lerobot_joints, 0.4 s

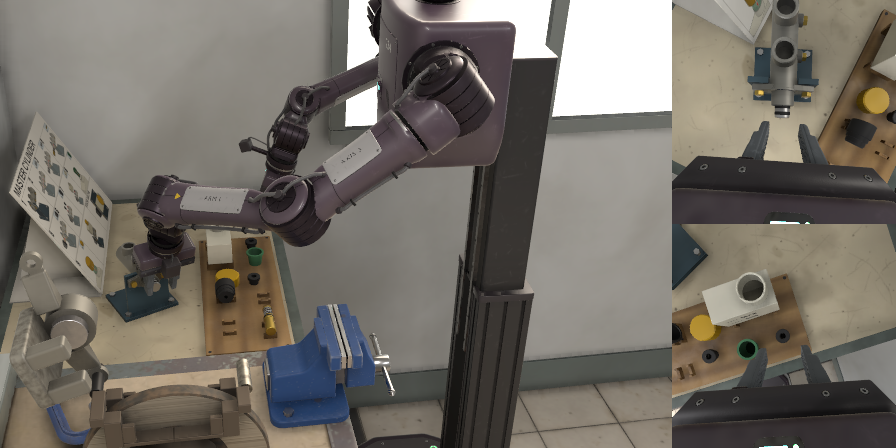R joints -32 52 -1 118 -43 -49 -90, 347 -327 904, 32 -6 -94, -19 -98 -1, 45. L joints 53 7 -68 52 -57 -26 47, 564 -50 900, 15 -32 -94, -91 -42 -1, 39. Torso joints 893. Base. Camera 422 1439 1880, -12 -86 -49, -99 13 2
{"right_j1.pos": -31.5, "right_j2.pos": 51.8, "right_j3.pos": -0.8, "right_j4.pos": 118.5, "right_j5.pos": -43.4, "right_j6.pos": -49.1, "right_j7.pos": -90.4, "right_grip.pos": 41, "left_j1.pos": 52.7, "left_j2.pos": 6.8, "left_j3.pos": -67.8, "left_j4.pos": 52.2, "left_j5.pos": -56.8, "left_j6.pos": -25.8, "left_j7.pos": 47.1, "left_grip.pos": 36, "t1.pos": 892.9, "forward.pos": 0.0, "left.pos": 0.0, "turn_left.pos": 0.0}

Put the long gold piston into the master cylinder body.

{"right_j1.pos": -31.6, "right_j2.pos": 51.8, "right_j3.pos": -0.7, "right_j4.pos": 118.4, "right_j5.pos": -43.5, "right_j6.pos": -48.9, "right_j7.pos": -90.4, "right_grip.pos": 41, "left_j1.pos": 46.8, "left_j2.pos": 22.1, "left_j3.pos": -69.6, "left_j4.pos": 77.4, "left_j5.pos": -60.6, "left_j6.pos": -26.8, "left_j7.pos": 50.0, "left_grip.pos": 36, "t1.pos": 892.7, "forward.pos": 0.0, "left.pos": 0.1, "turn_left.pos": 0.0}
